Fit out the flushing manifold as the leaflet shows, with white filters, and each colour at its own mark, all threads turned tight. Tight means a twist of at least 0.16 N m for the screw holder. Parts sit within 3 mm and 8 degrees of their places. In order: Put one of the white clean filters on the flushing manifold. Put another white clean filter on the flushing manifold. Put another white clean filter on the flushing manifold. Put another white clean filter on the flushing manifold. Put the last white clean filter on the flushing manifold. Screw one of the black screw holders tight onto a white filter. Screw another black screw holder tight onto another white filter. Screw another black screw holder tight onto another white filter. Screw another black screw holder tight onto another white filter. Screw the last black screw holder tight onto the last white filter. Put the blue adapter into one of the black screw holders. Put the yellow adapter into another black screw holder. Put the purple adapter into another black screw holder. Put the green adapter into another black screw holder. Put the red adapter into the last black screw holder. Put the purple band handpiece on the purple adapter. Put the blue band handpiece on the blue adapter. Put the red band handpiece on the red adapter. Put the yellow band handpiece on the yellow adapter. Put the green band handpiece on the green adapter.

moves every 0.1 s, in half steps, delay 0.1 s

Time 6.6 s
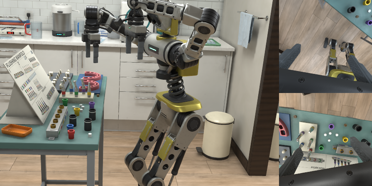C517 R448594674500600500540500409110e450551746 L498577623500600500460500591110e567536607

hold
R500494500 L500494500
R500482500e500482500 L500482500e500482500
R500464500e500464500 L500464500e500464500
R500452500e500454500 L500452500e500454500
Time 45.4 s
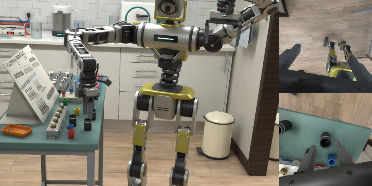C517 R452638604500600500547500411042e427570671 L585559614500600500404500527110e641519657

R503544500
R500540500
R500530500
R500520500
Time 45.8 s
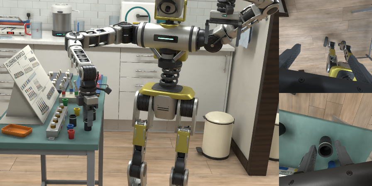C517 R453648604500600500547500411042e428574670 L585559614500600500404500527110e641519657

hold
R500502500
R500500500500500500460
R500500500500500500460
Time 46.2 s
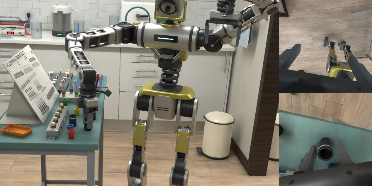C517 R453649604500600500547500411041e429575670 L585559614500600500404500527110e641519657

R500500500500500500471
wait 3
R487478499500492500500
R473458497500482500500
R446444495500464500500
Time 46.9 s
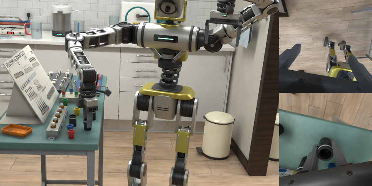C517 R452648604500600500549500413029e428574670 L585559614500600500404500527110e641519657

R422444495500448500500
R406448495500438500500
R403456492500436500500
R409468492502438501500
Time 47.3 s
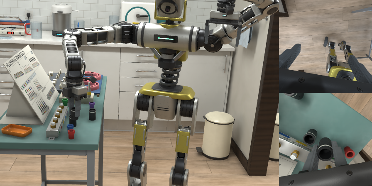C517 R436636604500600500576500435029e425570674 L585559614500600500404500527110e641519657

R423484494502446501500
R450504496500466500500
R480520498499484502500
R496518499
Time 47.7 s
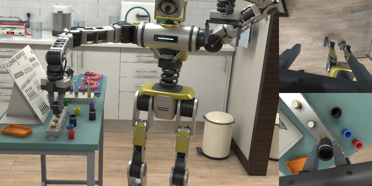C517 R420632603501600500594499467029e425569674 L585559614500600500404500527110e641519657

hold
hold
R500506500
R500512500
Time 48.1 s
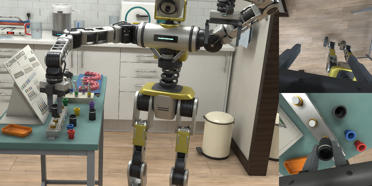C517 R419635602500600500595500469029e425570674 L585559614500600500404500527110e641519657

R498516499
R500514500
R500508500
hold
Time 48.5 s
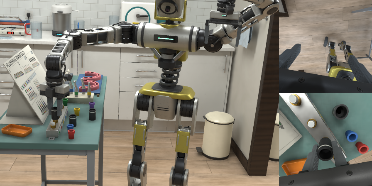C517 R419638602500600500595500469029e425571673 L585559614500600500404500527110e641519657

R500500500
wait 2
R500502500
R500504500
R500506500
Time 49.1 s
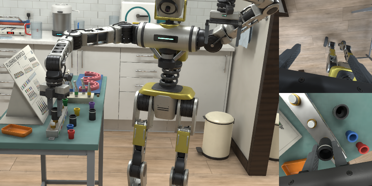C517 R419638602500600500595500469029e425571673 L585559614500600500404500527110e641519657

R500510500
R500512500
R500510500
R500506500
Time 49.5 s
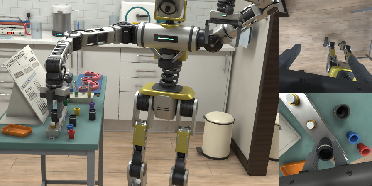C517 R419640602500600500595500469029e426572673 L585559614500600500404500527110e641519657

R500504500
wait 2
R500504500500548500500
R500504500500598500500e501494496
R500504500500616500500
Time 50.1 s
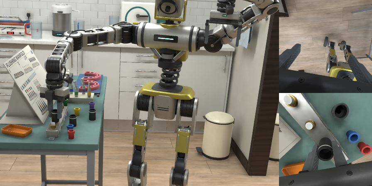C517 R419640602500600500590500457029e426573673 L585559614500600500404500527110e641519657

R500504500500616500500
R500504500500618500500
R501504498500618500500
R501504498500618500500
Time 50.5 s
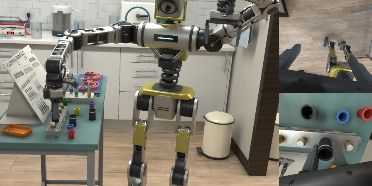C517 R419640602500600500525500403029e426572673 L585559614500600500404500527110e641519657

R501504498500618500500
R501504498500618500500
R501504498498618499500
R501502498498618499500e498496499
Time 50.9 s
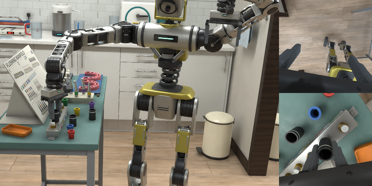C517 R419640603500600500442500419029e426572673 L585559614500600500404500527110e641519657

R501502498500618500500
R500502497500618500500
R500502497500618500500
R500502497500618500500
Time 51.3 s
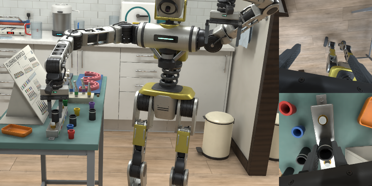C517 R419640603500600500400500493029e426571673 L585559614500600500404500527110e641519657

R500502497500616500500
R500502497500616500500e502492501
R500502497500618500500
R500502497500618500500
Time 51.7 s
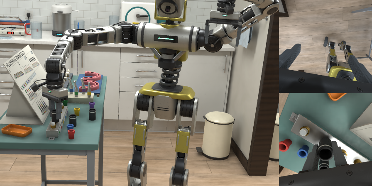C517 R419640603500600500431500572029e426571673 L585559614500600500404500527110e641519657

R498502499499618502500
R498502499500616500500
R498502499500616500500
R498502499500616500500
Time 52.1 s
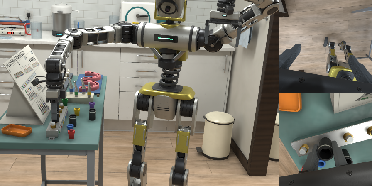C517 R420640602500600500511500599029e426570672 L585559614500600500404500527110e641519657

R498502499500618500500
R498502499500618500500
R498502499500608500500
R500502500500568500500
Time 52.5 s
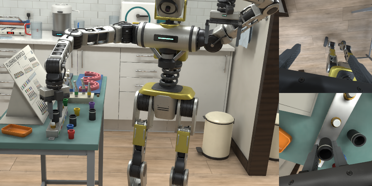C517 R419640602500600500584500554029e426570672 L585559614500600500404500527110e641519657

hold
hold
R500502500500500500500
hold
R500502500500500500510
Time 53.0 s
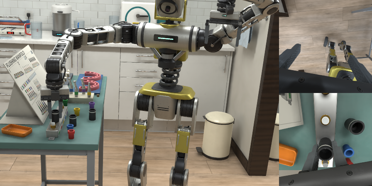C517 R419640602500600500596500527029e426570673 L585559614500600500404500527110e641519657

R500502500500500500509
hold
hold
R500498500500492500500e501492496
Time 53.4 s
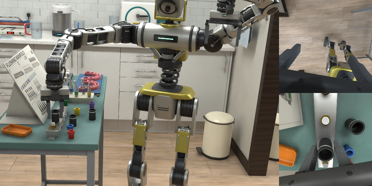C517 R419641602500600500596500527038e426570673 L585559614500600500404500527110e641519657

R500498500500450500500
R501500498500406500500
R500502500500386500500
R498500499500382500500
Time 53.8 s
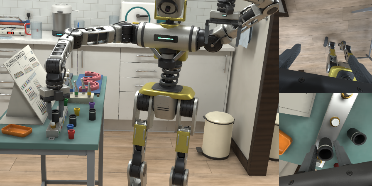C517 R420641602500600500574500568038e426570672 L585559614500600500404500527110e641519657

R500500500500380500500
R500500500500380500500
R499500502500380500500
R500500500499382502500
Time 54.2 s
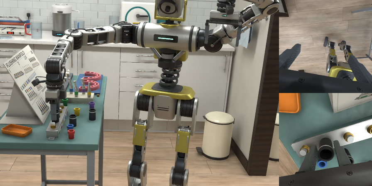C517 R419641602500600500493500600038e426571672 L585559614500600500404500527110e641519657

R500500500499382502500
R500500500500380500500
R500500500500380500500
R500500500500382500500
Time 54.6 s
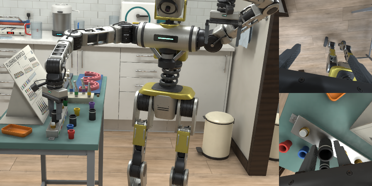C517 R419641602500600500418500557038e426571673 L585559614500600500404500527110e641519657

R500500500500382500500e500496500
R500500500500382500500
R501500498500380500500
R500500500500380500500
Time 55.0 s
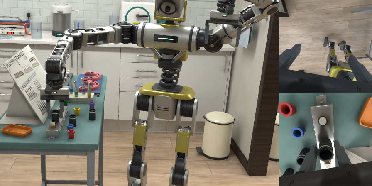C517 R419641602500600500404500472038e426571673 L585559614500600500404500527110e641519657

R500500500500382500500
R500500500500382500500
R500500500500380500500
R500500500500380500500
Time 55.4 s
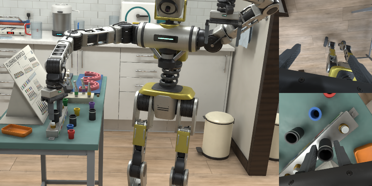C517 R420641602500600500462500407038e426572673 L585559614500600500404500527110e641519657

R500500500500382500500
R500500500500390500462
R499500502500430500500
R498500499
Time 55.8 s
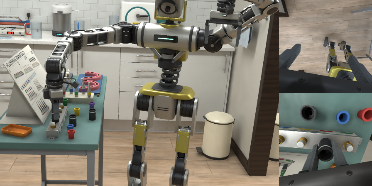C517 R420641603500600500542500409029e426573673 L585559614500600500404500527110e641519657

R498500499500496500500
R498500499500508500500
R498500499500550500500e501490498
R498500499500596500500
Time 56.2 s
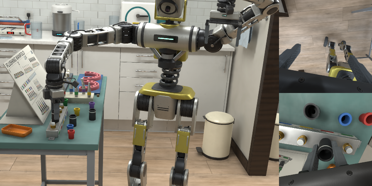C517 R420641602500600500541500409029e426573673 L585559614500600500404500527110e641519657

R498500499500618500500
R498500499500620500500
R498500499500620500500
R498500499500620500500
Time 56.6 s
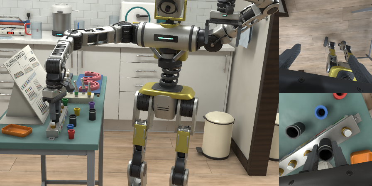C517 R420641602500600500458500409029e426571673 L585559614500600500404500527110e641518657

R498500499500620500500
R500500500500620500500
R500500500500618500500
R500500500500618500500
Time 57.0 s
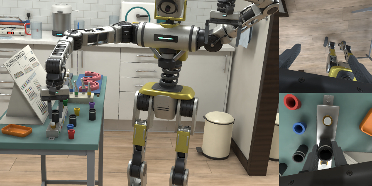C517 R419641602500600500403500477029e426572673 L585559614500600500404500527110e641518657

R500500500500620500500
R500500500500620500500e501492496
R500500500500620500500
R500500500500620500500
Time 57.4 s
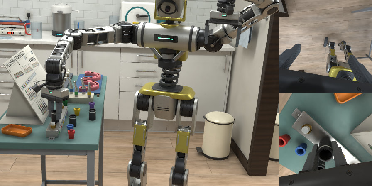C517 R419641602500600500421500561029e426571673 L585559614500600500404500527110e641519657

R500498500500618500500
R501498498500618500500
R501498498500620500500
R501498498498620499500
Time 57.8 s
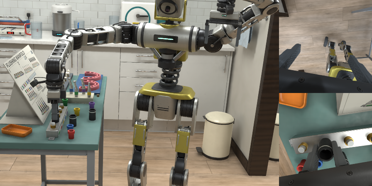C517 R419641602500600500499500600029e426571672 L585559614500600500404500527110e641519657

R501498498500620500500
R501498498500620500500
R501498498498618499500e499494502
R501498498500610500500
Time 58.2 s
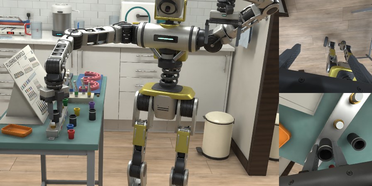C517 R419641603500600500577500563029e426570672 L585559614500600500404500527110e641519657

R500498497500570500500
hold
R500498497499504502500
hold
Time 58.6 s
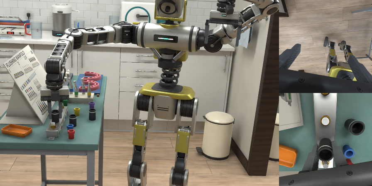C517 R419641603500600501596500526029e426570672 L585559614500600500404500527110e641519657

hold
R500498497497500500510
R500498497500500500509
R500498497500498500500
hold
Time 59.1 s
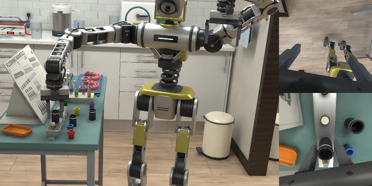C517 R419640602500600500597500525038e426570672 L585559614500600500404500527110e641519657

R499502502499492502500
R499502502500450500500
R499500502500406500500
R502500501500386500500
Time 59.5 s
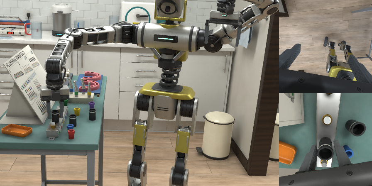C517 R419641602500600500591500541038e426570672 L585559614500600500404500527110e641519657

R502500501500382500500
R500500500500380500500
R498500499500380500500
R500500500500380500500e501496496
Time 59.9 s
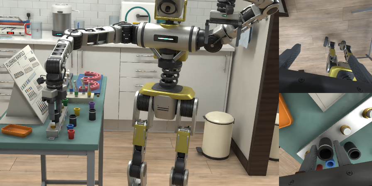C517 R419641602500600500527500596038e426571673 L585559614500600500404500527110e641519657

R500500500500382500500
R501498498499382502500
R500500500500380500500
R500500500500380500500
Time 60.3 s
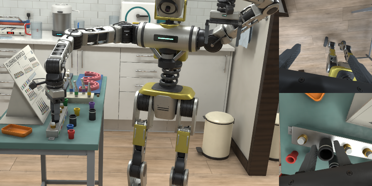C517 R419641602500600500442500582038e426570672 L585559614500600500404500527110e641519657

R500500500500382500500
R500500500500382500500
R500500500500380500500
R500502500500380500500
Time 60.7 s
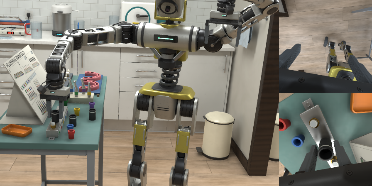C517 R419640602500600500400500506038e426571673 L585559614500600500404500527110e641519657

R500502500500382500500
R500500500500382500500
R500498500500380500500
R500500500500380500500
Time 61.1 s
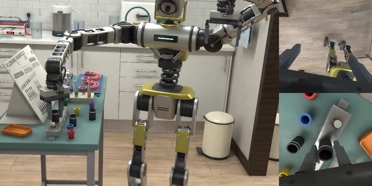C517 R419641602500600500433500426038e426572673 L585559614500600500404500527110e641519657

R500500500500382500500e500494500
R499500502500382500500
R500498500500390500462
R500500500500430500500
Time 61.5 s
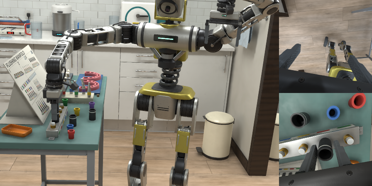C517 R419641602500600500516500401038e426571673 L585559614500600500404500527110e641519657

hold
R500500500500496500500
R500502500500508500500
R500502500500550500500
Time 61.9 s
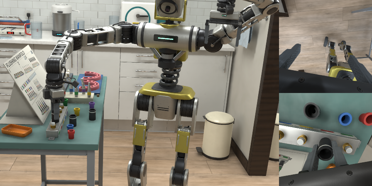C517 R419641602500600500546500411029e426572673 L585559614500600500404500527110e641519657

R500500500500594500500
R500500500500616500500
R500500500500620500500
R500500500500618500500
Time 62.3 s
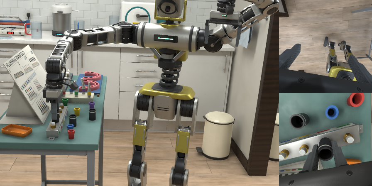C517 R419641602500600500489500401029e426572673 L585559614500600500404500527110e641519657

R501500498500618500500
R501500498500620500500e502494494
R500500500498620499500
R500500500498618499500
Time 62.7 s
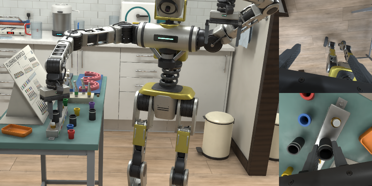C517 R419641602500600500415500447029e426571673 L585559614500600500404500527110e641519657

R500500500500618500500
R501500498500620500500
R501500498498620499500
R501500498498620499500
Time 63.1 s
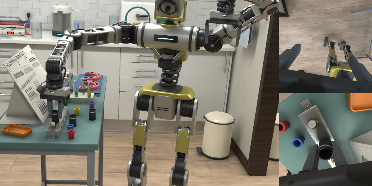C517 R419641602500600500405500532029e426571673 L585559614500600500404500527110e641519657

R500500500500618500500
R500500500500618500500e501490498
R500500500500620500500
R501500498500620500500
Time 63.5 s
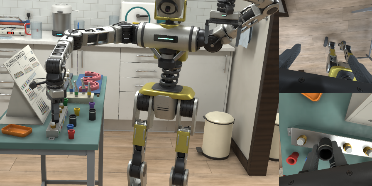C517 R419641602500600500466500594029e426570673 L585559614500600500404500527110e641519657

R501500498500618500500
R500500500500618500500
R500500500500620500500
R500500500500620500500
